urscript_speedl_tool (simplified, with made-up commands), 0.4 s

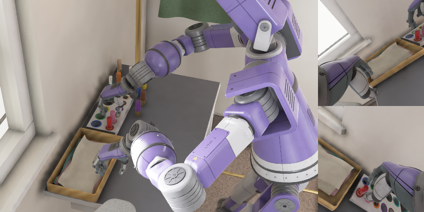R -129 1180 1405, -3 100 1, -97 -3 25, 32, tips 15 23 125, 24 70 126, 7 70 125, -10 40 66. L -100 1163 1100, 0 100 1, 97 1 -25, 42, tips 15 -18 124, 21 -75 125, 4 -75 125, -12 -76 122. Base. Camera 1281, 3 63 78, 100 -4 0

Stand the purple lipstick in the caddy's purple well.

right: speedl(in_tool([-0.107, -0.057, -0.018, 0.03, 0.00, 0.00]), a=5)
right: rq_move(170)
right: set_thumb([0.000, 0.000, 0.000])
right: set_index([0.000, 0.000, 0.000])
right: set_middle([0.000, 0.000, 0.000])
right: set_ring([0.000, 0.000, 0.000])
left: speedl(in_tool([0.000, 0.000, 0.000, 0.00, 0.00, 0.00]), a=5)
left: rq_move(144)
left: set_thumb([0.000, 0.000, 0.000])
left: set_index([0.000, 0.000, 0.000])
left: set_middle([0.000, 0.000, 0.000])
left: set_ring([0.000, 0.000, 0.000])
set_base([0.000, 0.000, 0.000])
